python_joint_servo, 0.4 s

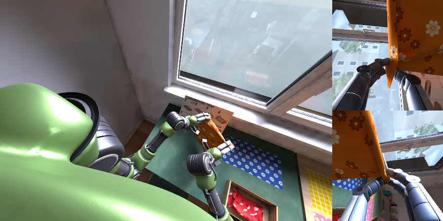R joints -52 -21 141 -48 -108 69, 393 -177 447, 80 -59 -8, 3 -9 100, 0, tips 0 -4 145, 12 4 147, -12 2 147. L joints -21 -9 129 16 -78 -21, 512 -37 433, 71 -70 -8, -5 7 -100, 0, tips 0 1 145, 12 -2 147, -12 -5 147. Torso joints 775. Base. Camera 96 32 1010, 50 25 -83, 45 -89 0
right.servo_j([-0.900, -0.358, 2.466, -0.842, -1.884, 1.198])
right.gripper.move(0.000)
right.move_thumb(0.000, -0.004, 0.145)
right.move_index(0.012, 0.004, 0.147)
right.move_middle(-0.012, 0.002, 0.147)
left.servo_j([-0.370, -0.150, 2.253, 0.280, -1.358, -0.370])
left.gripper.move(0.000)
left.move_thumb(0.000, 0.001, 0.145)
left.move_index(0.012, -0.002, 0.147)
left.move_middle(-0.012, -0.005, 0.147)
torso.move(0.775)
base.move(0.000, 0.000, 0.000)

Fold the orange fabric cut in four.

right.servo_j([-0.983, -0.404, 2.424, -0.762, -1.839, 1.407])
right.gripper.move(0.001)
right.move_thumb(0.000, 0.025, 0.125)
right.move_index(0.012, -0.021, 0.132)
right.move_middle(-0.012, -0.023, 0.132)
left.servo_j([-0.354, -0.235, 2.238, 0.262, -1.330, -0.405])
left.move_thumb(0.000, -0.027, 0.125)
left.move_index(0.012, 0.022, 0.132)
left.move_middle(-0.012, 0.022, 0.132)
